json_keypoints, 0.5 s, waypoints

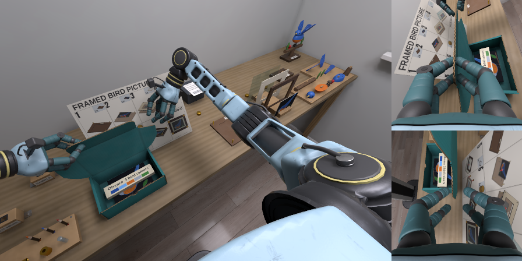R 575 -181 216, -3 63 -77, 100 1 -3, 24, tips 19 -20 131, 19 20 131, -19 20 131, -19 -19 131. L 548 77 249, 30 -76 -57, -89 -1 -45, 0, tips 19 4 130, 19 -8 130, -19 -6 131, -19 6 130. Base. Head -34 49. Camera 116 -44 659, 54 -37 -75, -56 -83 0
{"right": {"points": [577.9, -257.4, 308.7, 553.0, -181.5, 216.6, 596.7, -181.1, 215.4], "thumb": [18.7, -20.1, 131.2], "index": [18.6, 19.8, 131.1], "middle": [-18.6, 19.8, 131.1], "ring": [-18.6, -19.5, 130.7]}, "left": {"points": [512.5, 168.6, 317.5, 539.2, 76.7, 244.3, 557.0, 76.9, 253.3], "thumb": [18.9, 3.8, 129.6], "index": [18.6, -8.4, 130.4], "middle": [-18.6, -6.4, 130.6], "ring": [-18.6, 5.8, 130.4]}, "base": [0.0, 0.0, 0.000], "head": [-0.600, 0.851]}

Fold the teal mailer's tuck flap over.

{"right": {"points": [578.8, -257.3, 308.3, 553.6, -181.5, 216.1, 597.7, -181.1, 214.9], "thumb": [18.7, -20.3, 131.2], "index": [18.6, 20.2, 131.2], "middle": [-18.6, 19.6, 130.9], "ring": [-18.6, -19.8, 130.8]}, "left": {"points": [462.8, 169.1, 265.0, 527.1, 77.6, 220.5, 536.4, 77.6, 238.2], "thumb": [18.8, -19.9, 113.8], "index": [18.6, 29.1, 101.2], "middle": [-18.6, 31.1, 99.6], "ring": [-18.6, -31.2, 100.4]}, "base": [0.1, 0.0, 0.000]}
